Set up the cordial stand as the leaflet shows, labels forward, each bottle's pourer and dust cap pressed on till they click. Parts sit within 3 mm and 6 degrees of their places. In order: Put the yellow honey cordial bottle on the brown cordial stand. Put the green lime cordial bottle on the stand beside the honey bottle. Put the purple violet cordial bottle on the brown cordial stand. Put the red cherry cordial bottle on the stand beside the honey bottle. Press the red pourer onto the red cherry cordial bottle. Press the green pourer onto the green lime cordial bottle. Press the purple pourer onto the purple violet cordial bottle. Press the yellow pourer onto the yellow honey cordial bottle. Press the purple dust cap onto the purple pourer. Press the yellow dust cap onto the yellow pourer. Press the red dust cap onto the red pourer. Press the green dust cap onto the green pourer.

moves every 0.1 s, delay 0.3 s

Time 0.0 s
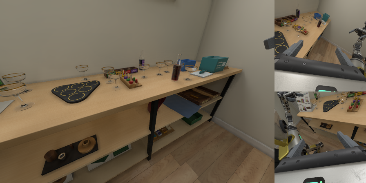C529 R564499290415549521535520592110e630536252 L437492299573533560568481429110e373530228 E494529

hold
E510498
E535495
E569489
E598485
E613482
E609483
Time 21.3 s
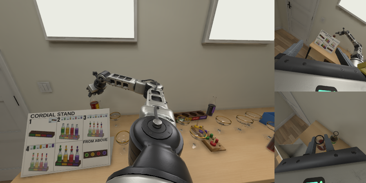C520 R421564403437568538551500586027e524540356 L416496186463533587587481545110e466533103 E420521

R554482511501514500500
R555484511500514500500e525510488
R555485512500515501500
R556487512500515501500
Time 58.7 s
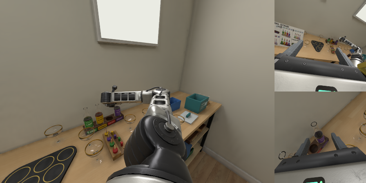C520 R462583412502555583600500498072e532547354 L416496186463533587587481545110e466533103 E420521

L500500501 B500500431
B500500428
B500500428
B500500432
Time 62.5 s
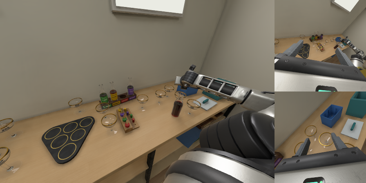C532 R583577397526556579595500469072e610548296 L408491249524533591596481481110e397528153 E458532

R499498496499481500500
R499498496500481500500
R498497495500481500500
R499497494500481500500e503493490
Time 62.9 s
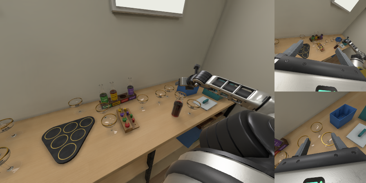C532 R582576395502556583600500497072e613550286 L408491249524533591596481481110e397528153 E458532

R499498494500481500500e502497492
R499499494500481500500e501502494
R498499493500480500500e499508499
R498498492500480500500e498512501
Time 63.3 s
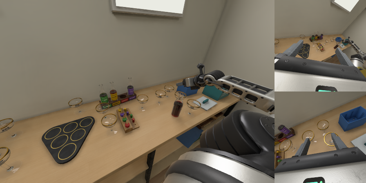C532 R582575393479556580597501525072e615546281 L408491249524533591596481481110e397528153 E458532

R499499492500480499500e497513504
R500499491500481499500e496513507
R499500491500481500500
R499501490500480500500
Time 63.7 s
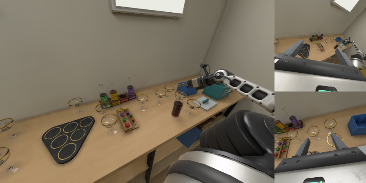C532 R581574390457557571586501551072e615548280 L408491249524533591596481481110e397528153 E458532

R500502490500480500500
R501502490500481499500
R501503489499481499500
R501504489499481500500
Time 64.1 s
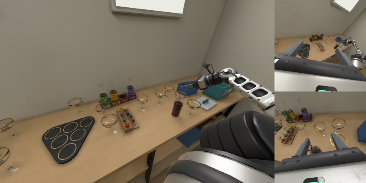C532 R581574386439556555567500574072e613553283 L408491249524533591596481481110e397528153 E458532

R501505489500481500500
R502505490500481499500
R502505490500481499500
R501505490500482500500e492496520
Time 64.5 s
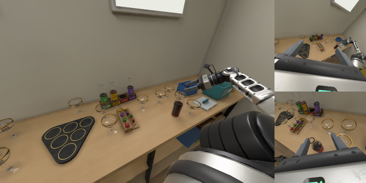C532 R582576381426557536544500590072e612552290 L408491249524533591596481481110e397528153 E458532

R501506491499483499500
R502505492499484499500
R501503494500487500500
R501502496500491500500
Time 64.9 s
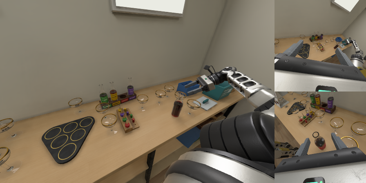C532 R583578377419557514517500598072e609550298 L408491249524533591596481481110e397528153 E458532

R501501498
hold
hold
hold
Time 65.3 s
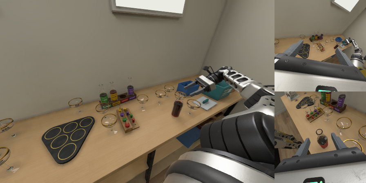C532 R583579374418558500500500600072e605546305 L408491249524533591596481481110e397528153 E458532

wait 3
R491506499500500500491
R482513499500500500486
R479516499
R479515500
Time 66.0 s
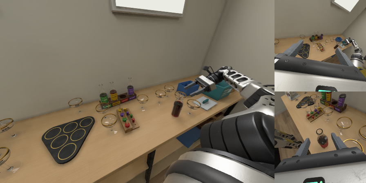C532 R583579374418558500501500600071e605546306 L408491249524533591596481481110e397528153 E458532

R482513500
R486510500
R492505500
hold
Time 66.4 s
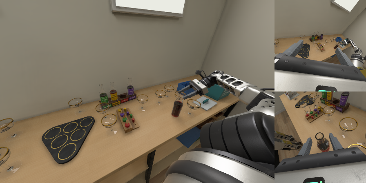C532 R574586374418558500500500600058e606548303 L408491249524533591596481481110e397528153 E458532

hold
R501500500500499500460
R501500500500499500460
R500500500500500500460
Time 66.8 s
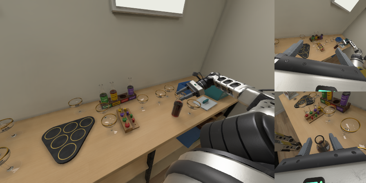C532 R571588374418558500501500600058e607549303 L408491249524533591596481481110e397528153 E458532

R500500500500501500473
hold
hold
R498489501
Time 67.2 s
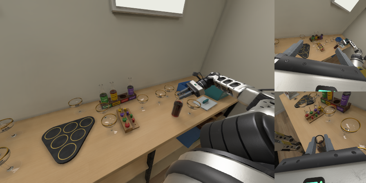C532 R571588374418558500500500600027e606549303 L408491249524533591596481481110e397528153 E458532

R494477503500503500500e502502496
R479467509501509500500
R467464514501515500500
R461463517501517501500
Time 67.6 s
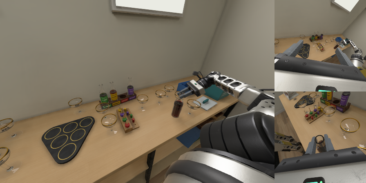C532 R570585374419558500501501600027e607549302 L408491249524533591596481481110e397528152 E458532

R460464517500518501500
R460465518500519501500e499497503
R459466518500519501500
R458467519501519501500
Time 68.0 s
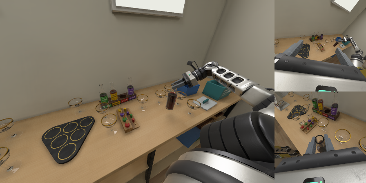C532 R557571380421559518522500597027e608548299 L408491249524533591596481481110e397528153 E458532

R457471519500519501500
R456474519500519501500
R455477519500519501500
R453482520500519500500
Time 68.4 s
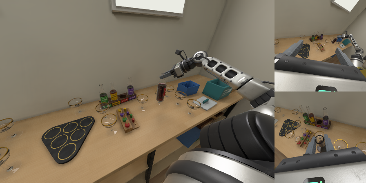C532 R539557389429558540549500587027e607545303 L408491249524533591596481481110e397528153 E458532

R452486521500519500500
R452493521500519501500
R453500521500520501500
R454508520500520500500e455482533
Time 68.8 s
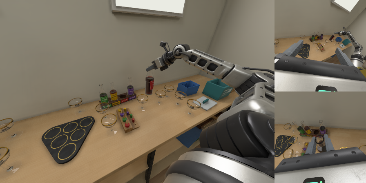C532 R519549397443558558571500570027e600537314 L408491249524533591596481481110e397528153 E458532

R455514519500520500500e449482531
R458519519500520500500
R460524518500520499500
R465525516500519499500
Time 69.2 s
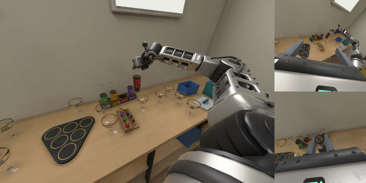C532 R498551406461558572588500548027e584531329 L408491249524533591596481481110e397528152 E458532

R469525514500517499500
R475523511500515500500
R479521509500513500500
R485517508500511499500
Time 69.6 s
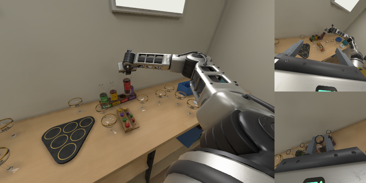C532 R481561413481558580597500522027e560527339 L408491249524533591596481482110e397528152 E458532

R489513506500509499500
R496506503
hold
hold
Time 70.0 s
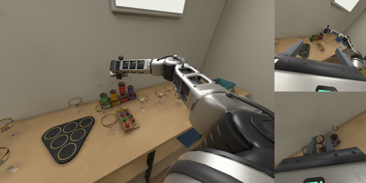C532 R471570417495558581600500505027e540530341 L408491249524533591596481481110e397528152 E458532

R501498500
hold
hold
hold
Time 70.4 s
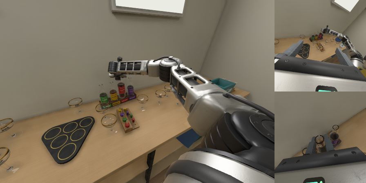C532 R471571418498558582600500503027e536531341 L408491249524533591596481481110e397528152 E458532

hold
hold
R500497499
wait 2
R500498500
hold
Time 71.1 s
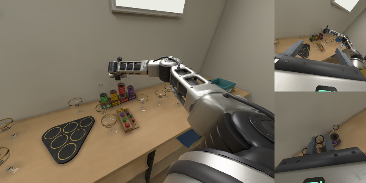C532 R471571418498558582600500503027e536531341 L408491249524533591596481481110e397528152 E458532

hold
R500500508
R500503517
R499506515
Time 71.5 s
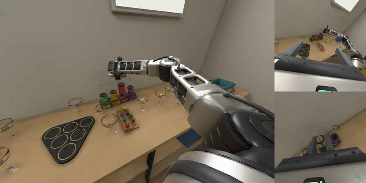C532 R471571418498558582600500503027e536531341 L408491249524533591596481481110e397528152 E458532

R499508507
R500510502
R500512500
R500517499
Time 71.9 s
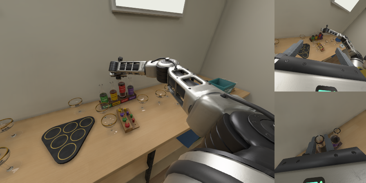C532 R471572423498558582600500503027e533533341 L408491249524533591596481481110e397528152 E458532

R500522499
R499519499
R500512499e496501500
R500505499e498499500
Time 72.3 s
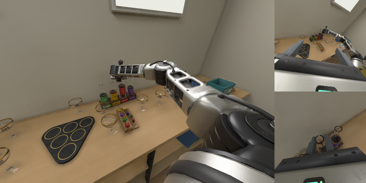C532 R471579424498558582600500503027e532536341 L408491249524533591596481481110e397528152 E458532

hold
hold
hold
hold
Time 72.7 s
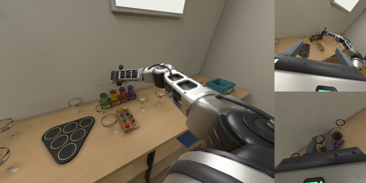C532 R470586424498558582600500503027e530538341 L408491249524533591596481481110e397528152 E458532

R500500499499500500531
hold
hold
hold
R501496495
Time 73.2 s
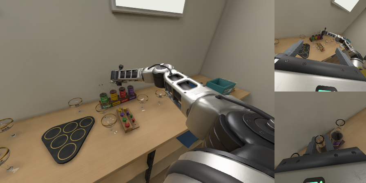C532 R470585424498558582600500503038e530538341 L408491249524533591596481481110e397528153 E458532

R501488485
R503484474500497500500
R506488464500493500500
R510494458500488500497
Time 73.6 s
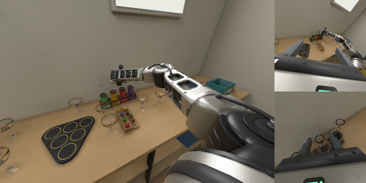C532 R470585424498558581600500503058e531537341 L408491249524533591596481481110e397528153 E458532

R513501456500483500500
R515505456499481500500
R515507456499481500500e549499490
R514508456499481500494e546500488
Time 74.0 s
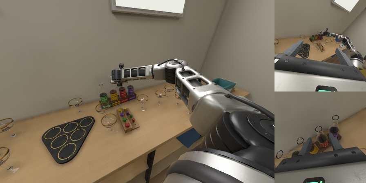C532 R472580411492558581599500510057e545534342 L408491249524533591596481481110e397528153 E458532

R515510455499480499500e544504485
R515512455500480499496e542505483
R515517454500480500500e539507481
R514521454499480500496
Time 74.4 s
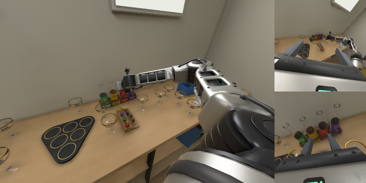C532 R479581390467558575592500540049e566533338 L408491249524533591596481481110e397528153 E458532

R514526454499481500500
R511522464499485500500
R506512482
R501503496500498500500e504505497 Le499500500
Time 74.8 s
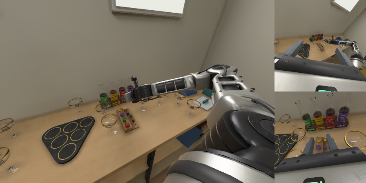C532 R485588370447558562576500565041e583536330 L408491249524533591596481481110e397528153 E458532

Re502506497
hold
Re500504498
hold
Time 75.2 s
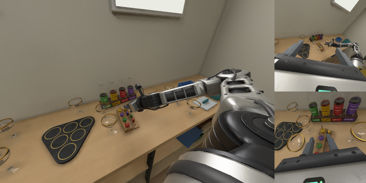C532 R488594361440559554567500574041e589539325 L408491249524533591596481481110e397528153 E458532

R500501500e501506498 Le499500501
Re501506498
hold
Re500503498
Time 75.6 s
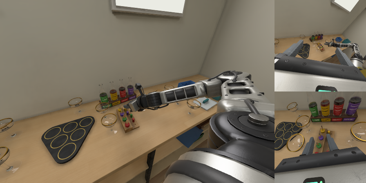C532 R488593361440559554567500574041e590540325 L408491249524533591596481481110e397528153 E458532

Re501506497
hold
Re500506498
Re503508497
